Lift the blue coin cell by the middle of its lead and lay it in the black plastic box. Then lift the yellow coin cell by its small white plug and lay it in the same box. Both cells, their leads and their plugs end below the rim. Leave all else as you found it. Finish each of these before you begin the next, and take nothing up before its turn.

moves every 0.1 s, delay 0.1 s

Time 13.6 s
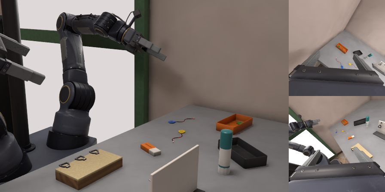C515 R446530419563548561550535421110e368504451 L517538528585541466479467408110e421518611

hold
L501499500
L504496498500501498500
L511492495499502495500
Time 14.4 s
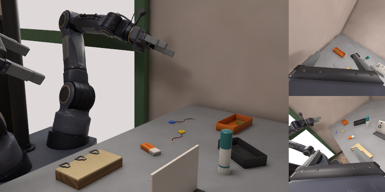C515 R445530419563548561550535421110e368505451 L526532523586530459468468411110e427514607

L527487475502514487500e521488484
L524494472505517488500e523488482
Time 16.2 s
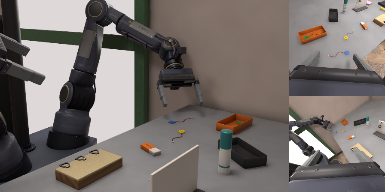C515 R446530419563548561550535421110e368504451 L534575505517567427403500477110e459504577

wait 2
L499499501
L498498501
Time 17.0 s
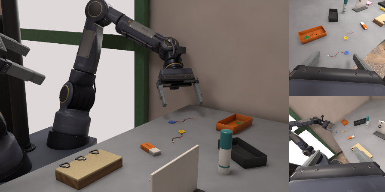C515 R446530419563548561550535421110e368504451 L533575505517567427403500477110e458504577

L500501499500501500460
L500503498500503500460
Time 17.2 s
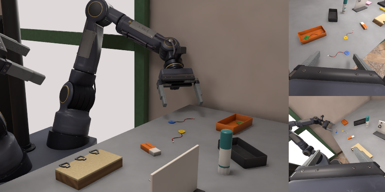C515 R446530419563548561550535421110e368504451 L534575504516567427402500478110e459504577

L499505496500505500500
L500506495500506500460
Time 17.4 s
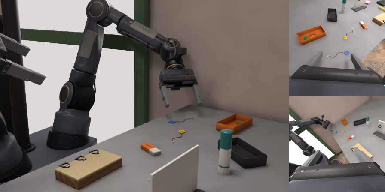C515 R446530419563548561550535421110e368504451 L534576504514567427402500481087e460504576

L500506494500506500460
L500506494500506500460
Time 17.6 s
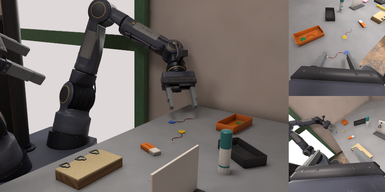C515 R446530419563548561550535421110e368504451 L534577502511567427401500485059e462504574

L500506495500505499500
L500506495500505500500
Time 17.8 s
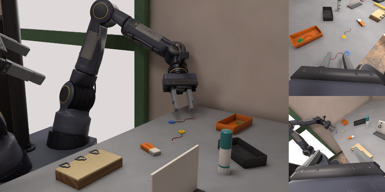C515 R446530419563548561550535421110e368504451 L534579501507567426400500490026e465505571

L500506495500506500500
L500507496500506500500
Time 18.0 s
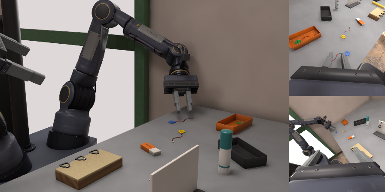C515 R446530419563548561550535421110e368504451 L534581500504567426400500495026e467506569

L500507497500505500500
L499507498500503500500
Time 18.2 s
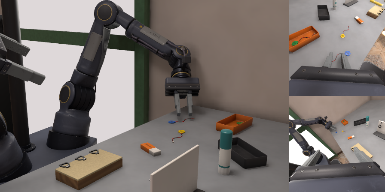C515 R446530419563548561550535421110e368504451 L534582499501567426400500498026e468506568

L499507499500502500500
L499505500
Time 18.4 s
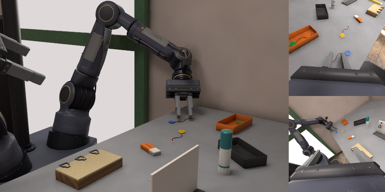C515 R446530419563548561550535421110e368504451 L534584498500567426400500500026e470506567

L500503501
hold
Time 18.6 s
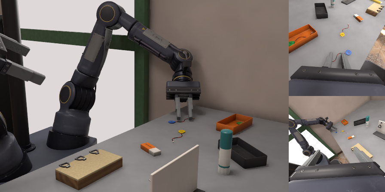C515 R446530419563548561550535421110e368504451 L534585498499567426400500501026e471507566

hold
L499500500500500500474
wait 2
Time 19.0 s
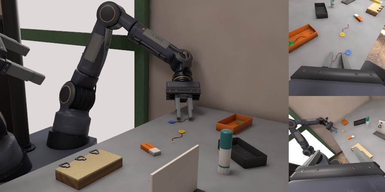C515 R446530419563548561550535421110e368504451 L534585498499567426400500501026e471507566

hold
hold
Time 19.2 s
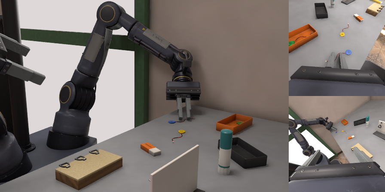C515 R446530419563548561550535421110e368504451 L534585498499567426400500501000e471507566

hold
hold
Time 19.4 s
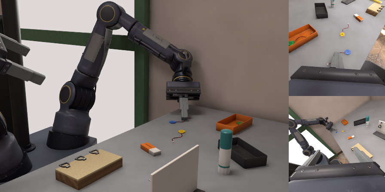C515 R446530419563548561550535421110e368504451 L534585498499567426400500501000e471507566

hold
L499496500
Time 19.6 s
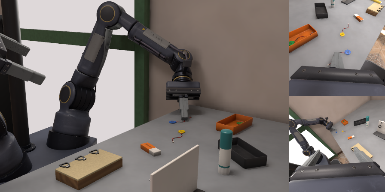C515 R446530419563548561550535421110e368504451 L534585498499567426400500501000e471507566

L499489500
L499477500
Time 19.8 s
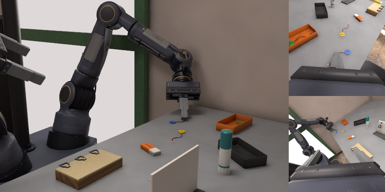C515 R446530419563548561550535421110e368504451 L534585498499567426400500501000e471507566

L497467500
L496460499
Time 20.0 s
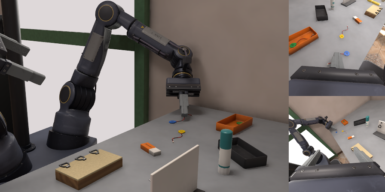C515 R446530419563548561550535421110e368504451 L534578498499567426400500501000e467506568

L495457498
L496466498
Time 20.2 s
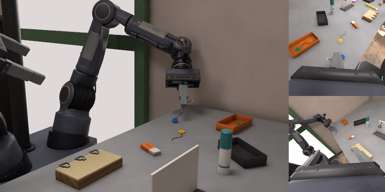C515 R446530419563548561550535421110e368504451 L533572498499567426400500501000e466505570

L497478499
L498489500
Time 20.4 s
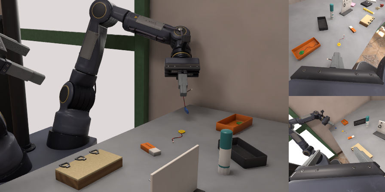C515 R445530419563548561550535421110e368504451 L532564497499567426400500501000e463504571

hold
hold
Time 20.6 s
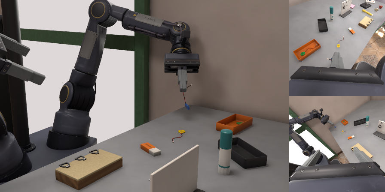C515 R446530419563548561550535421110e368504451 L532561497500567426400500501000e463504572

hold
hold
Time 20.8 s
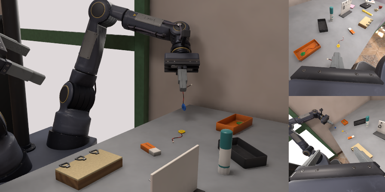C515 R446530419563548561550535421110e368504451 L532561497499567426400500501000e463504572

hold
hold
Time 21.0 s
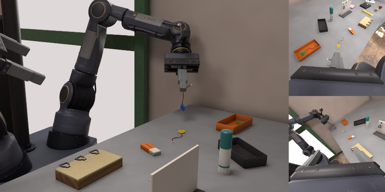C515 R446530419563548561550535421110e368504451 L532561497499567426400500501000e463504572

L499500501
hold
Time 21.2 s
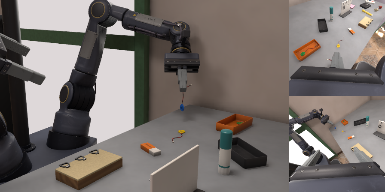C515 R446530419563548561550535421110e368504451 L532561497499567426400500501000e463504572

hold
hold
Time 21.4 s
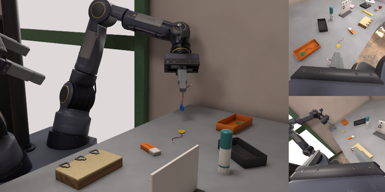C515 R446530419563548561550535421110e368504451 L532561497499567426400500501000e463504572

hold
hold
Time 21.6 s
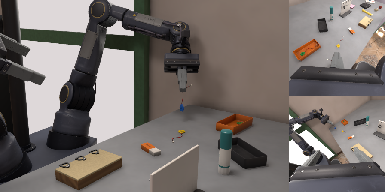C515 R446530419563548561550535421110e368504451 L532561497499567426400500501000e463504572

hold
L500499499500499500500
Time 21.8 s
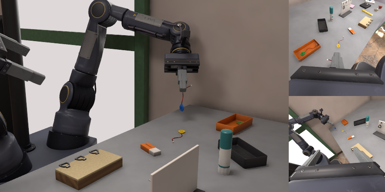C515 R446530419563548561550535421110e368504451 L532561497499567426400500501000e463504572

L501499496499498500500
L504498491498496499500
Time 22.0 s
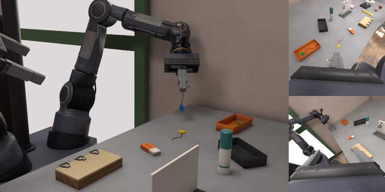C515 R446530419563548561550535421110e368504451 L532561497500567426400500500000e463504572

L507497485497493499500
L511496476495490500500
